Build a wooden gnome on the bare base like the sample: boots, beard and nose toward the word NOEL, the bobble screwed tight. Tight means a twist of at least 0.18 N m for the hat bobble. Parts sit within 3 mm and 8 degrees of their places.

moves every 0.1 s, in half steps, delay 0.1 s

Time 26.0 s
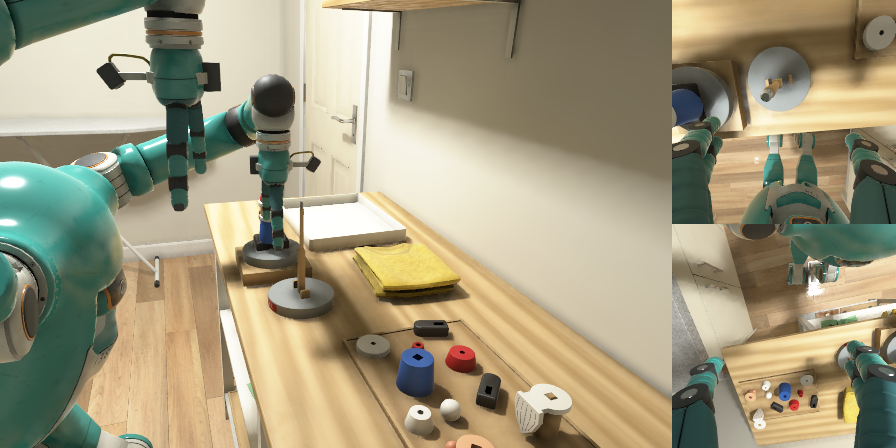C520 R458539391501600500483501599126t500425646i512574647m488574647e421508333 L476581462499600500518500402126t500575645i512426647m488426647e452546528

hold
R500494500 L500494500
R498482500e492482501 L498482500e504498496
R496468500500500498500e488464501 L498466500500500498500e504488494
R496454500e490456501 L500452500e501474492
R498446500e494456506 L498444500e499466490
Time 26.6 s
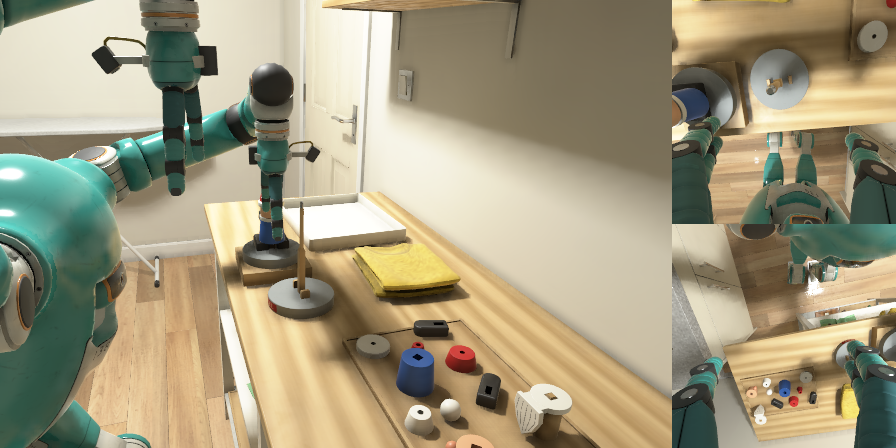C520 R457533391502600500483501599126t500425646i512574647m488574647e419504333 L475576462500600500518500402126t500575645i512426647m488426647e452545528

R500450500e494456504 L498450500e497464492
R498458500e494456500 L500458500e494462496
R498458500500500498500e492456499 L500458500500500498500e492460495
R500460500e492456499 L500460500e492462495
R500458500e494454502 L500458500e490460495
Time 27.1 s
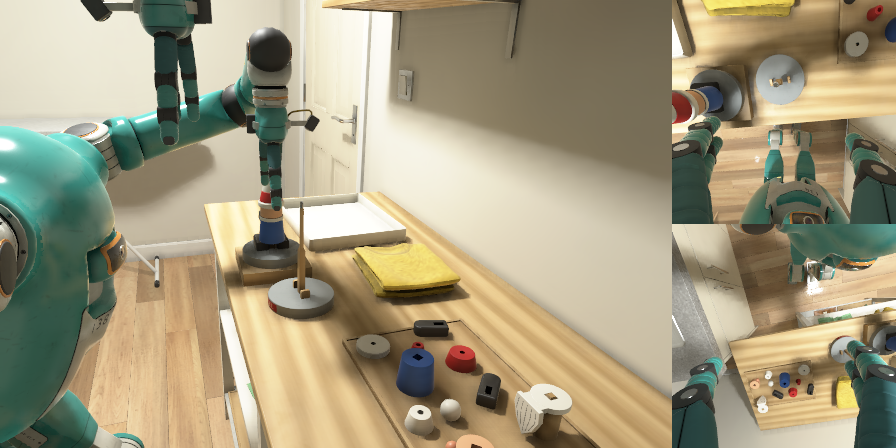C520 R457520391502600500483501599126t500425646i512574647m488574647e417491334 L475562462501600500518500402126t500575645i512426647m488426647e451534526

R500460500e494454500 L500460500e488458495
R502466500e496454500 L500466500e486462495
R506478500500500502500e498456500 L502480500500500502500e486468495
R508492501500500504500e504474500 L504496500500500504500
R506502502 L504506500
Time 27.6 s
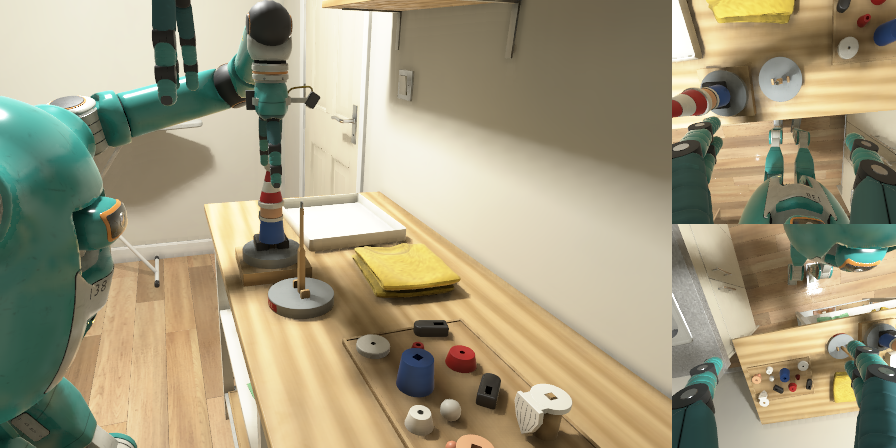C520 R457511391501600499483501599126t500425646i512574647m488574647e416479334 L475553462500600500518500402126t500575645i512426647m488426647e448524525

hold
hold
hold
R498498500
B501498503
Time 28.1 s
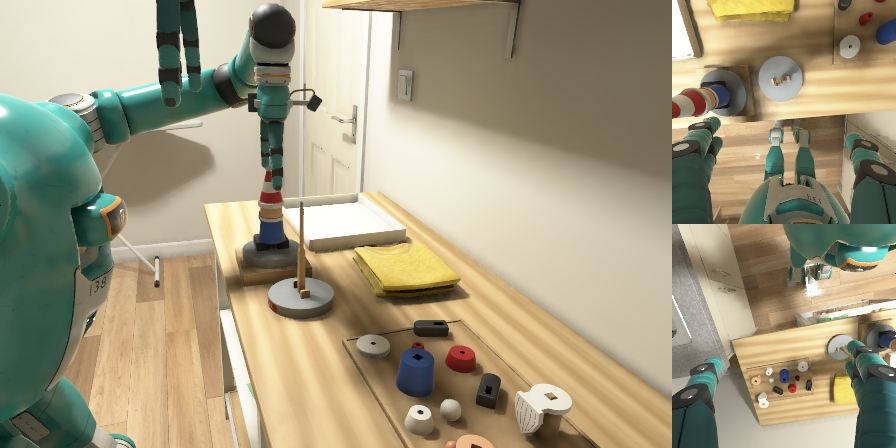C520 R458512391501600499483501599126t500425646i512574647m488574647e417478335 L475554462499600500518500402126t500575645i512426647m488426647e448524525

B504492511
B507485522
B511479531
L502500496 B514474539
B516470545
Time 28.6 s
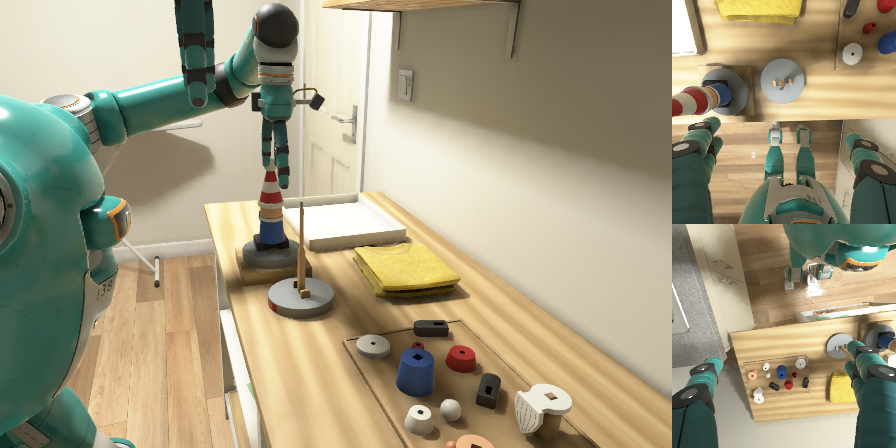C520 R465512392501600499476501597126t500425646i512574647m488574647e426478332 L477554463500600500525500403126t500575645i512426647m488426647e445524524

B517468549
B517467550
B517468548
B516470545
B514474541
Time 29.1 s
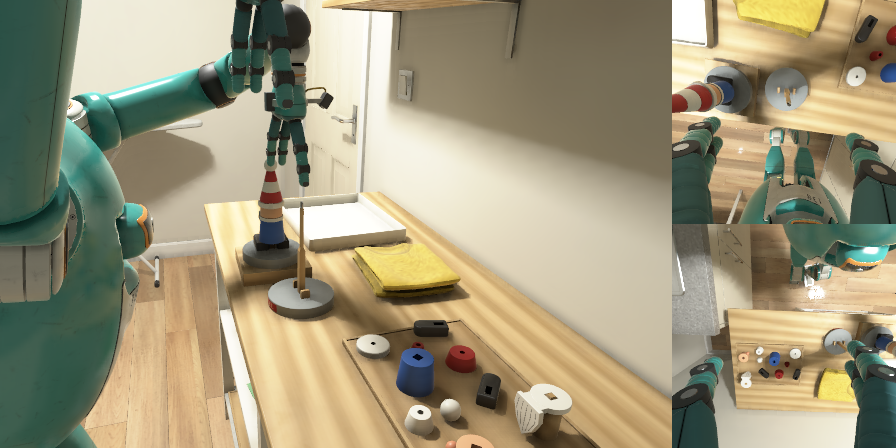C520 R483512394501600500459501591126t500425646i512574647m488574647e455478329 L482554467500600500543500410126t500575645i512426647m488426647e440524521

B511479534
B508484524
B505490514
hold
hold
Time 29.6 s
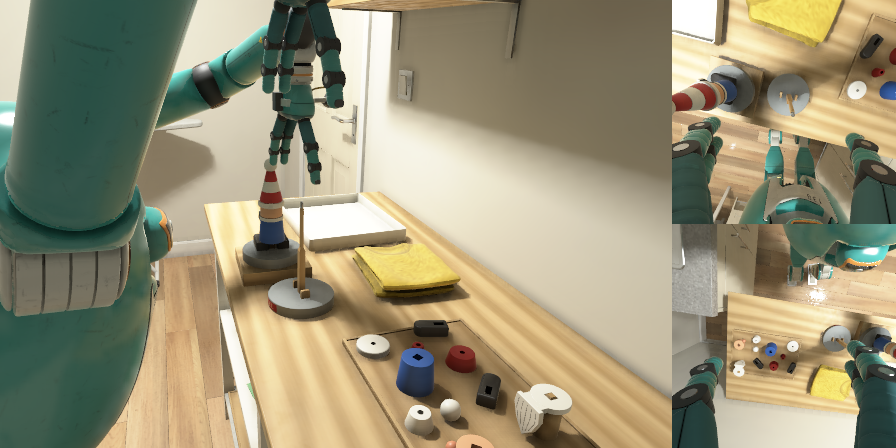C520 R493512397501600500450501587126t500425646i512574647m488574647e473478330 L485554470499600500551500414126t500575645i512426647m488426647e436524519

hold
hold
hold
hold
hold
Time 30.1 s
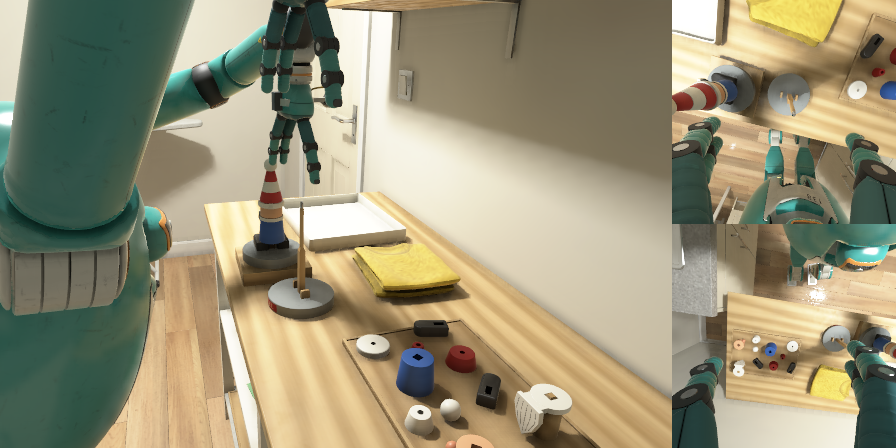C520 R492512397501600500450501587126t500425646i512574647m488574647e473478330 L484554470499600500551500414126t500575645i512426647m488426647e436524519

hold
R500500500
R502500498
R506498494502498500500
R511496491504496500500
R517494487504494498500e495504486
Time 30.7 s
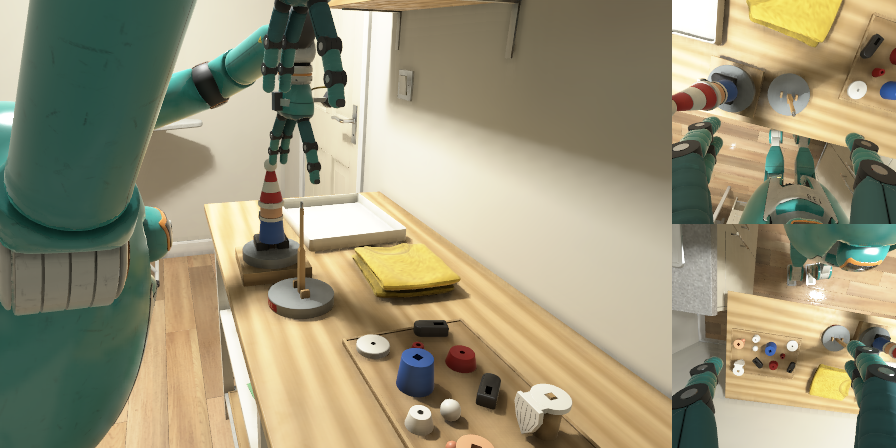C520 R493512396501600501449500586126t500425646i512574647m488574647e474478329 L484554470499600500551500414126t500575645i512426647m488426647e436524519

R521494481506492498500e491504481
R526492476508492499500e496508476
R530492470508490499500e498510472
R534494466510486497500e498512470
R539494463512484497500e498516464
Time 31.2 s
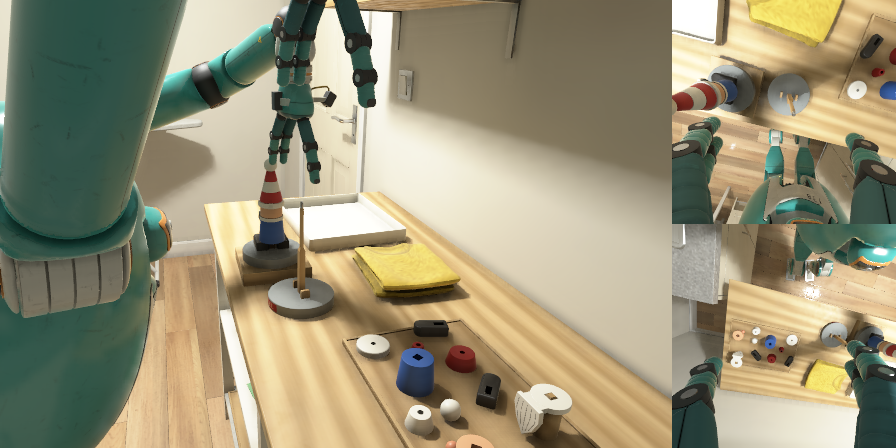C520 R500510390501600508442495581126t500425646i512574647m488574647e473480323 L484554470500600500551500414126t500575645i512426647m488426647e436524519

R543496459512482497500e500520464
R545498455514480495500e501524462
R548504449514480495500e503528460
R550508447514476495500e505530458
R552514445514472495500e507534460
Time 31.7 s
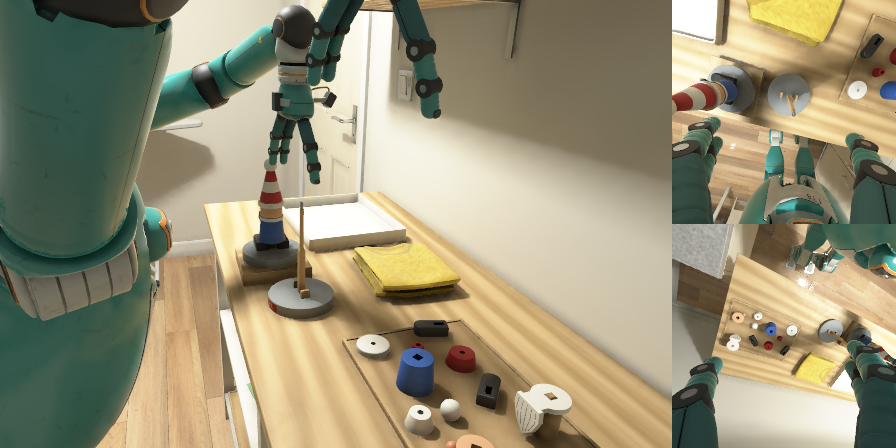C520 R512510378502598521428487568126t500425646i512574647m488574647e473487313 L484554470499600500551500414126t500575645i512426647m488426647e436524519

R552522445514470495500e511538463
R554530447517468493500e515544463
R553536451517466491500e516546465
R553546455517462491500e522550469
R553554463515460491500e526550476
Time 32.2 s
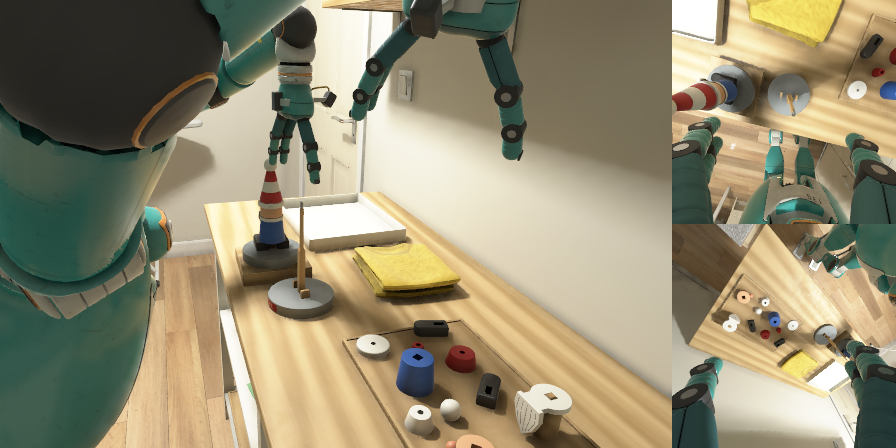C520 R526518364498593536410483540126t500425646i512574647m488574647e476498302 L484554470499600500551500414126t500575645i512426647m488426647e436524519

R552562471515456489500e529552482
R549568481515454487500
R547572493515452487500
R544576503513448487500
R539584515511446485500e547554509
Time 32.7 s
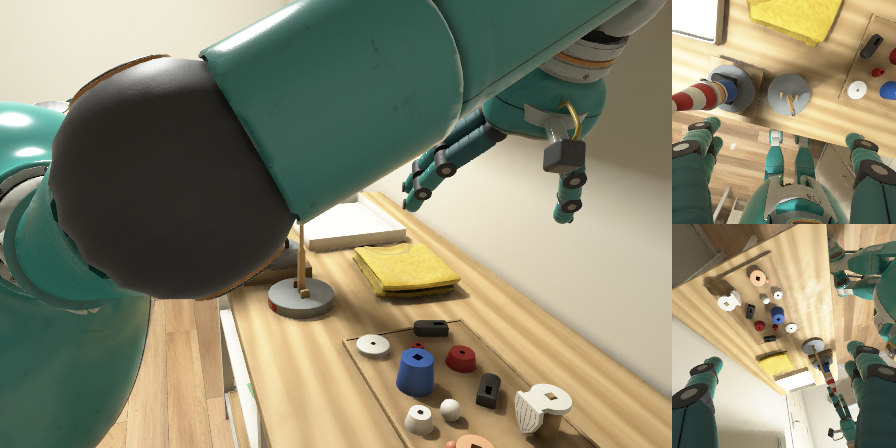C520 R539536359489588547401490495126t500425646i512574647m488574647e485512297 L484554470500600500551500414126t500575645i512426647m488426647e436524519

R534584526511442485500e547546517
R530580538511440483500e546538525
R523580544511440481500e548534531
R519578549509438481500e546530537
R514572553509436481500e547524545
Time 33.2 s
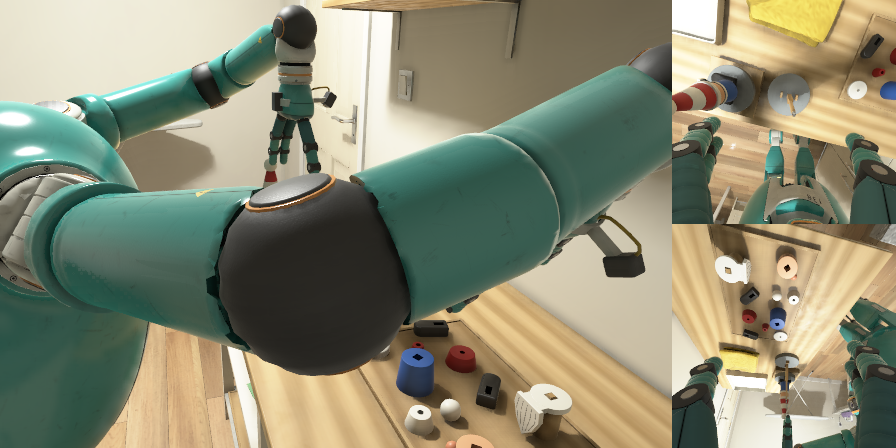C520 R547559369475585545419507442126t500425646i512574647m488574647e498525303 L484554470499600500551500414126t500575645i512426647m488426647e436524519

R510568557507434480500e545516547
R506564557505434480500e543508553
R502554554505436480500e537502553
R500552552503436482500e532500554
R501542548503436480500e528488556
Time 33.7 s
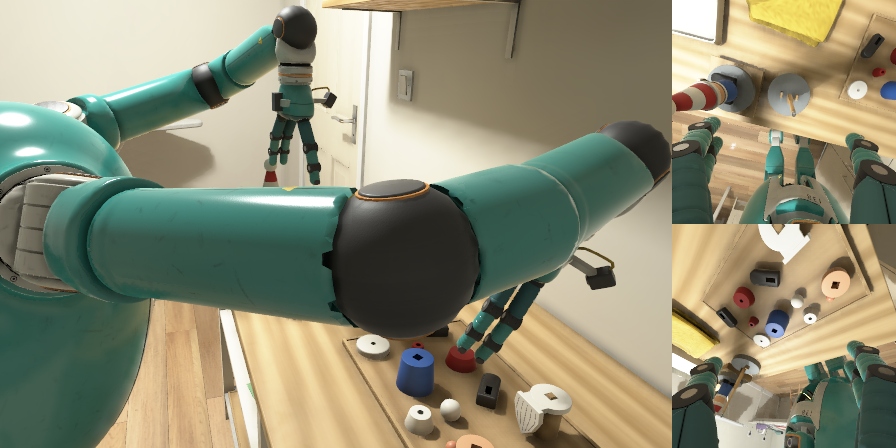C520 R549576384464588531472521406126t500425646i512574647m488574647e510529317 L484555470499600500551500414126t500575645i512426647m488426647e436524519

R501536542501436480500e524484556
R502530536499438482500e520480555
R504528532497440484500e518484555
R506516526497444486500e512474553
R507514520495446486500e509474549
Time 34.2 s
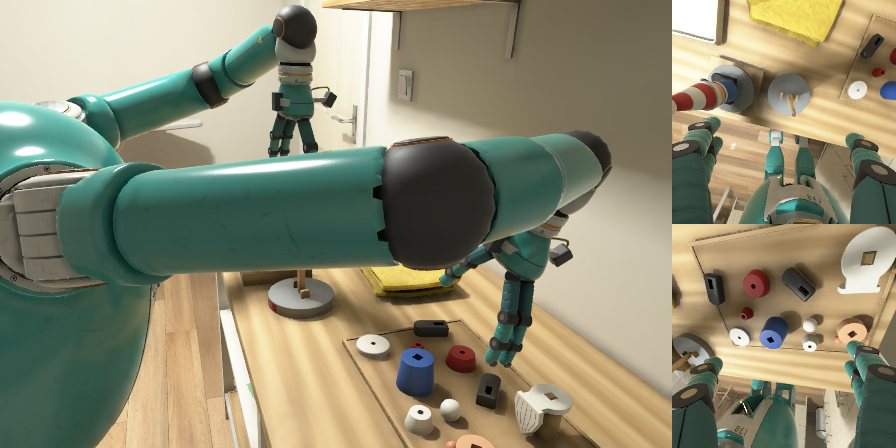C520 R550585394467594509532520408126t500425646i512574647m488574647e517525332 L484554470499600500551500414126t500575645i512426647m488426647e436524519

R509510517495450488500e507476547
R511504513493454487500e503474542
R513500509493456489500e499474538
R512494507493460491500e498472536
R512496503491466491500e498480530
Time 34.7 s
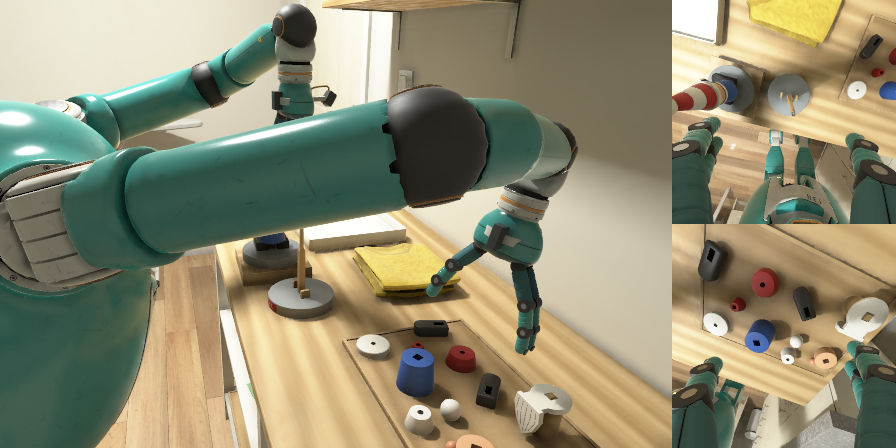C520 R553586397477597490572510431126t500425646i512574647m488574647e518518345 L484554470500600500551500414126t500575645i512426647m488426647e436523519

R514492503493470491500e496478526
R512492501494476494500e497480522
R508494499494480496500e497484518
R508494499494484498500e497486516
R506494500496488498500
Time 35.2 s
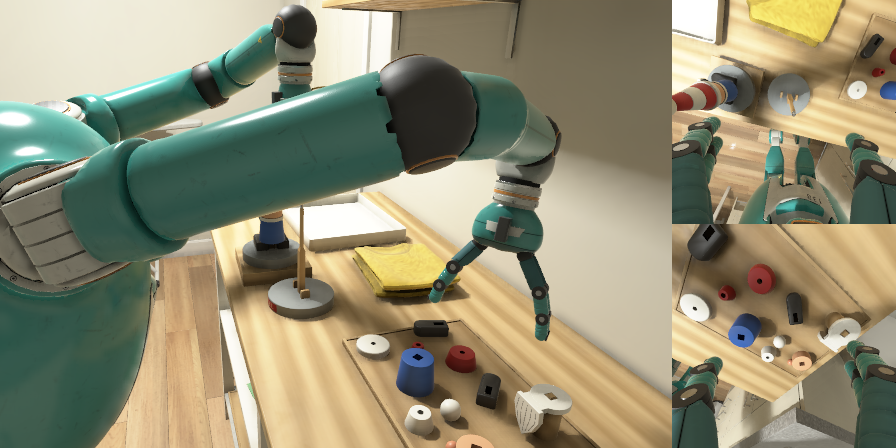C520 R556584397486597479587502450126t500425646i512574647m488574647e517513352 L484554470499600500551500414126t500575645i512426647m488426647e436524519

R504498500498492498500
hold
hold
Rt500501500i500499500m500499500 L500498502
R508510501498500500500t500509500i500491500m500491500 L495484508e488482505
R518524499t500512500i500488500m500488500 L487470519e473462510
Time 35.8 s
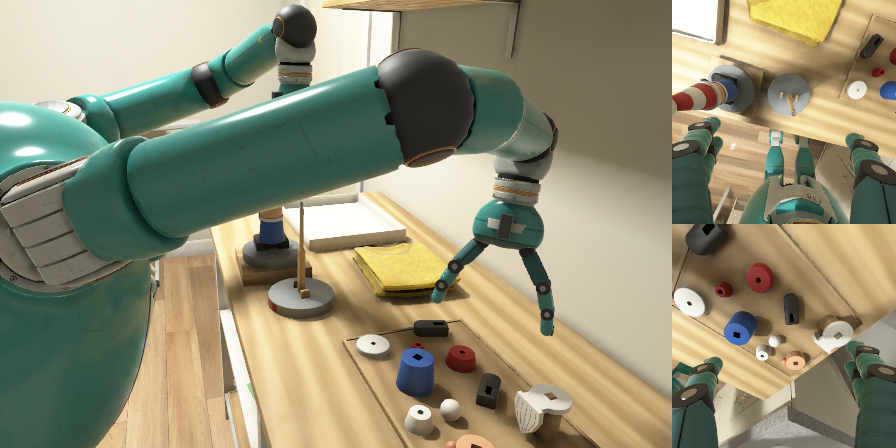C520 R557584397488597477589500455126t500425646i512573647m488573647e517512353 L484554470499600500551500414126t500575645i512426647m488426647e436524519

R526540500496502502500t500511500i500489500m500489500 L469468550e440450530
R532550498496502502500t500508499i500490499m500490499 L452476581e409450546
R524548500496500502500t500506500i500489500m500489500 L441486600500500500500e388452549
R514532501t500506500i500489500m500489500 L437490604e381462542
R504520500t500506500i500488500m500488500 L435496604e389486537
